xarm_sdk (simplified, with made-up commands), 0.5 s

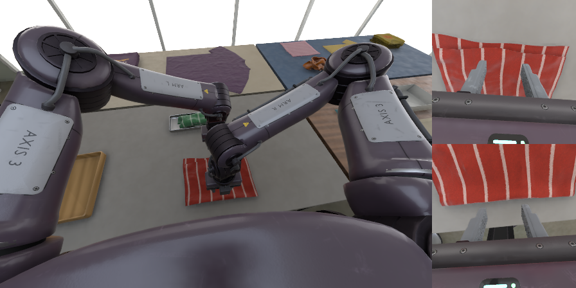R 285 -55 918, 0 0 -100, -1 -100 0, 52. L 476 -58 917, 0 0 -100, -1 -100 0, 52. Base. Head -8 56. Camera 126 -11 1462, 55 -8 -83, -14 -99 0
right.set_servo_cartesian([284.5, -55.4, 917.8, -179.8, 0.1, -0.6])
right.set_gripper_position(401)
left.set_servo_cartesian([476.2, -58.2, 917.3, -179.9, -0.1, -0.5])
left.set_gripper_position(401)
base.move(0.0, 0.0, 0.0)
head.move(-8.0, 56.1)

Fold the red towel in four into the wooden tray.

right.set_servo_cartesian([282.9, -55.4, 893.2, -179.8, -0.3, 0.3])
right.set_gripper_position(378)
left.set_servo_cartesian([475.2, -55.9, 891.5, -179.9, -0.1, 0.2])
left.set_gripper_position(378)
base.move(0.0, -0.1, 0.0)
